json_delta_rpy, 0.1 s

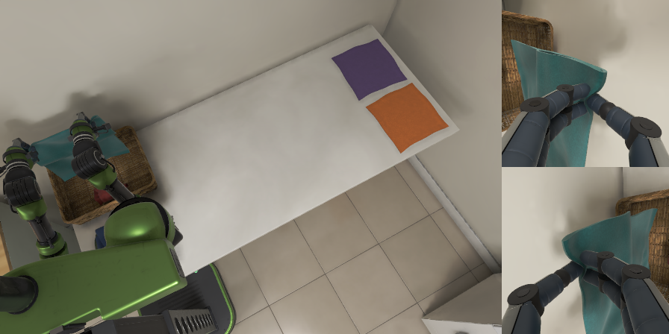R 605 -113 477, 70 -2 -71, -71 2 -70, 0, tips 0 -11 145, 12 3 146, -12 3 146. L 605 102 476, 70 3 -71, 71 3 71, 0, tips 0 10 145, 12 -3 146, -12 -4 146. Base. Camera -176 -404 1560, 34 -13 -93, -42 -90 -3

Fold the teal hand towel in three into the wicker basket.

{"right": {"position": {"x": -0.3, "y": 0.2, "z": -1.4}}, "left": {"position": {"x": -0.3, "y": 0.2, "z": -1.4}}}
